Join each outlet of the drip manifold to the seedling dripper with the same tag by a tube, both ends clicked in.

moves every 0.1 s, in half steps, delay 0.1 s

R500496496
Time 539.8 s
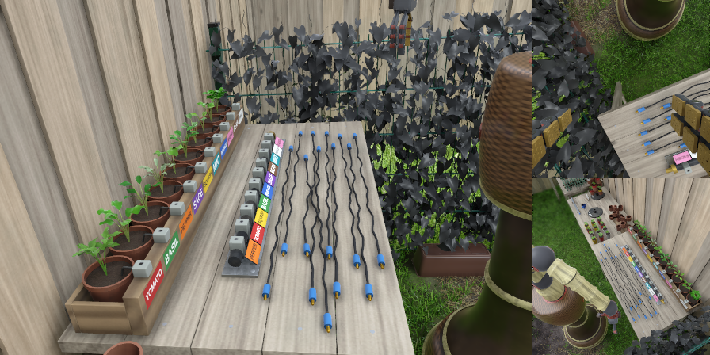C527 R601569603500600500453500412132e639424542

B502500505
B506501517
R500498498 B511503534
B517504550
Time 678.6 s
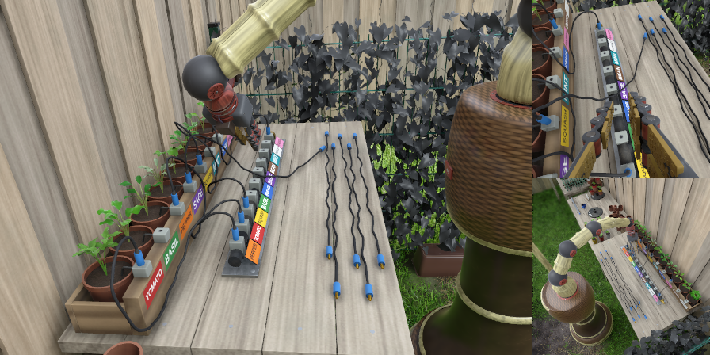C527 R482592496527577558590501457022e556487477

R554488556468586526500
R554494562474588528500
R553502572482590527500
R554512584488590523500
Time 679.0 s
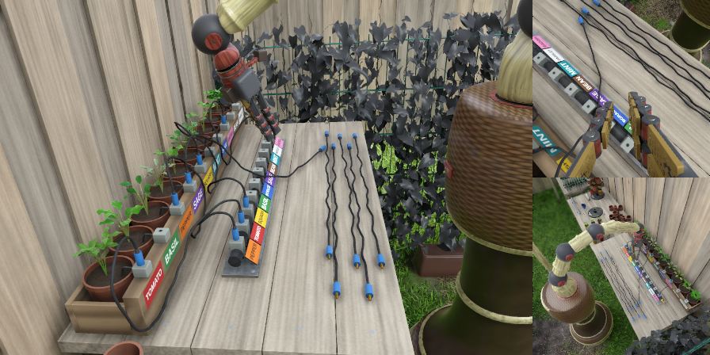C527 R494591508535592520548501412022e563475497

R554520592495592520500
R553524598499592516500
R551526600501592516500
R553528600505592514500
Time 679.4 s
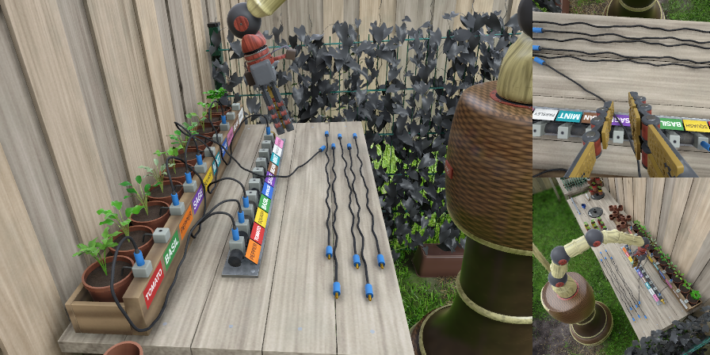C527 R505596528526596496483500401022e573469513

R553526600507592513500
R553526600509592511500
R553526600511592511500
R552530594513592509500
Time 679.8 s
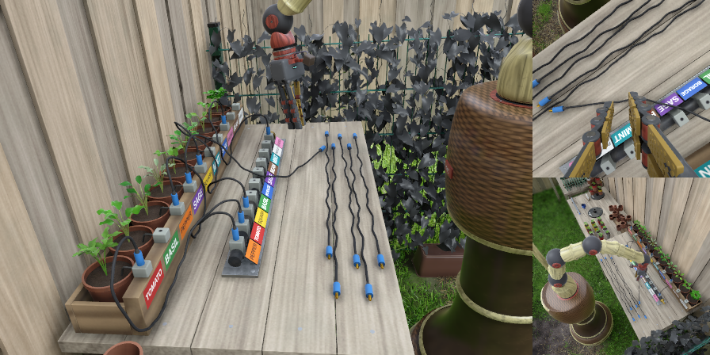C527 R515603549511599488425500434022e583466526

R550532588516592505500
R547538577516592503500
R543544569516590501500
R542548559516590497500
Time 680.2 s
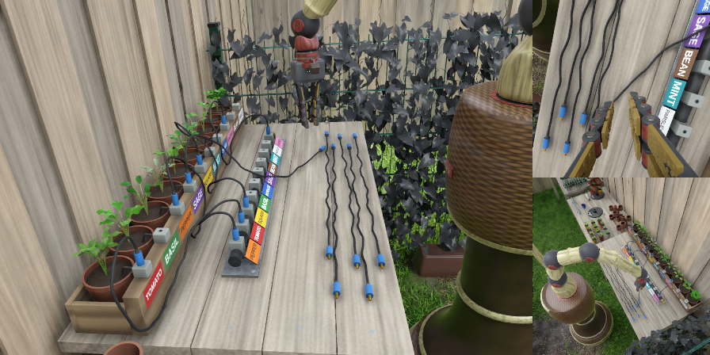C527 R526611567500600494400500496022e588468533

R538550555516588495500
R533550544514576495500
R526542534512560495500
R519530521508540497500
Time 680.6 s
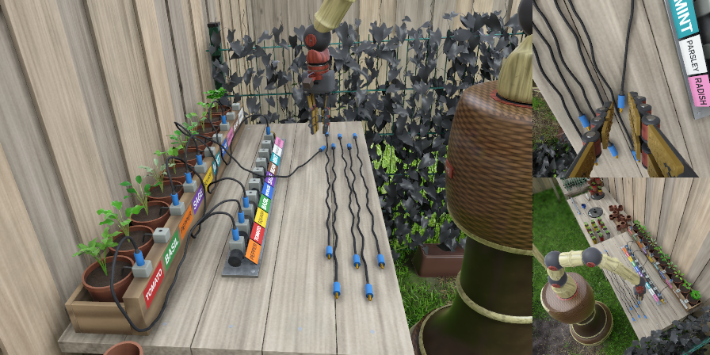C527 R533622579502600503415501553022e587474538

R511518509504520498500
R506508502
R502502498502500498500
R500498498502500500500
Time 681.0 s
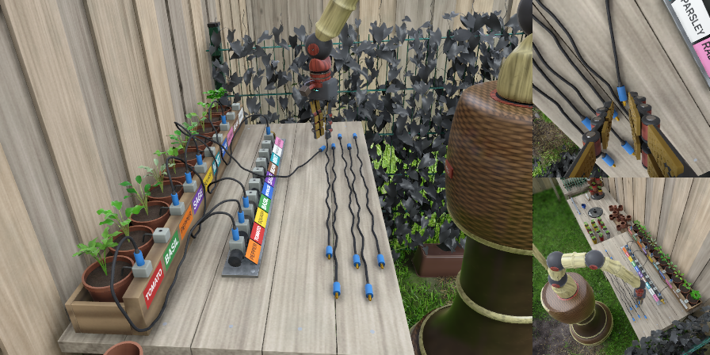C527 R535626581504600505424500565022e586476539

hold
hold
R494506494500490500500
R489518487500480500500
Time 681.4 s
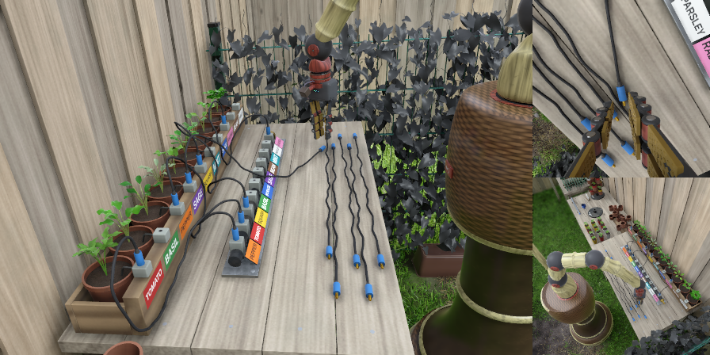C527 R535626581504600505423500564022e586476539

R485528483500476500500
R485532481500478500500
R491528485
R496518494502494500500
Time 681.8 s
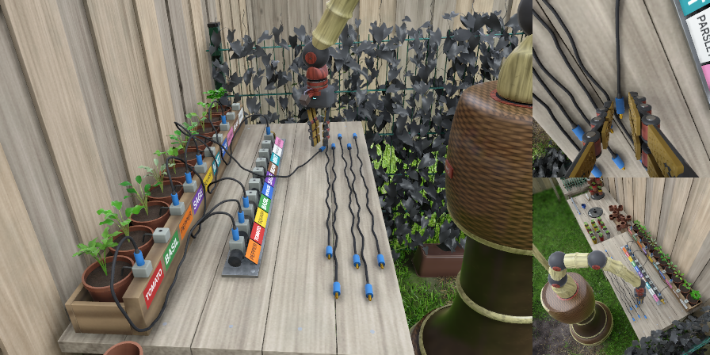C527 R531633578504600506414501551022e582481539

R492506501502492502500
R488498505500488502500
R490500505500490500500
R498506502500496500500
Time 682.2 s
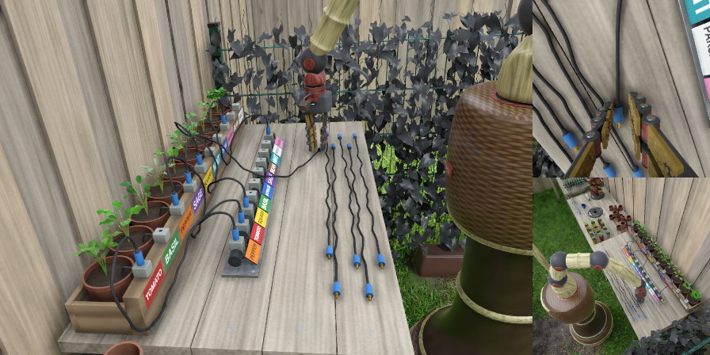C527 R529634579503600506411500546022e580483539

R500510500
R500512500
hold
hold
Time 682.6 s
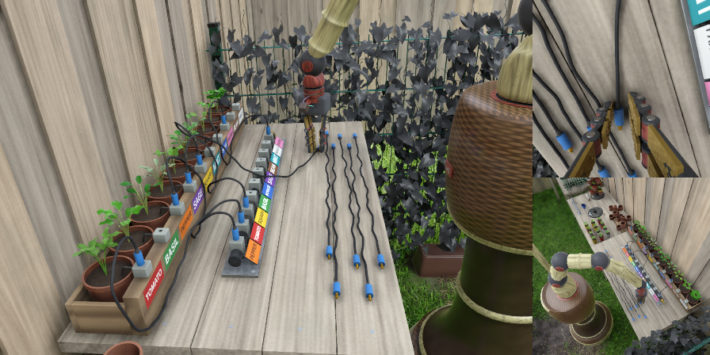C527 R529636579503600506411500545022e580484540

hold
hold
hold
hold
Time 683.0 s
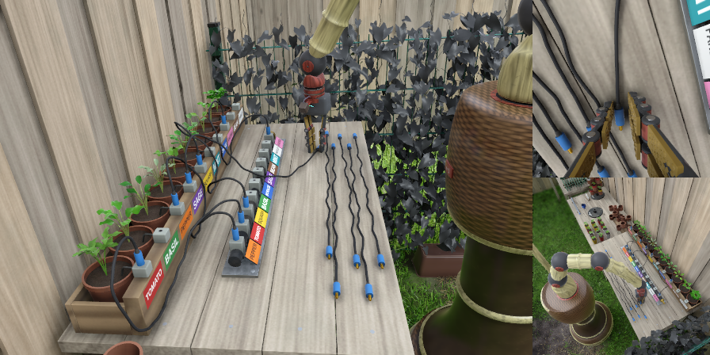C527 R529636579503600506411500545022e580484540

R502500496500500498478
Re513524487
hold
Re511518493
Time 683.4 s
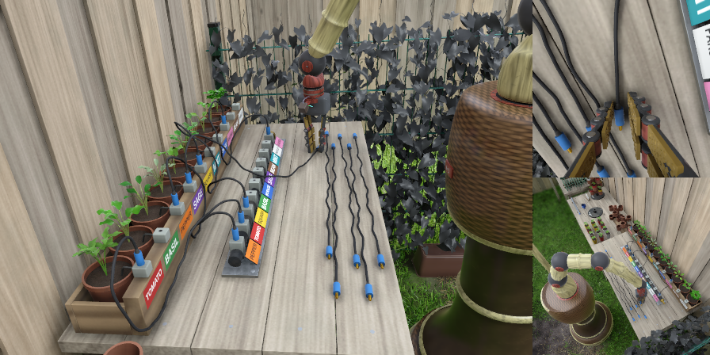C527 R529636579503600506411500545022e581485539

hold
R504498496500500500500
hold
hold
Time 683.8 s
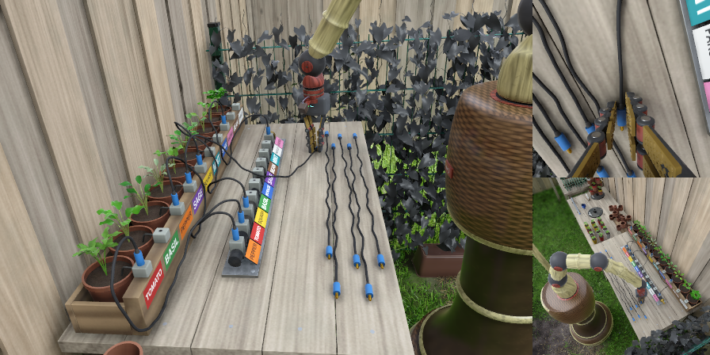C527 R529637579503600506411500545013e581486538

hold
hold
hold
R502488496
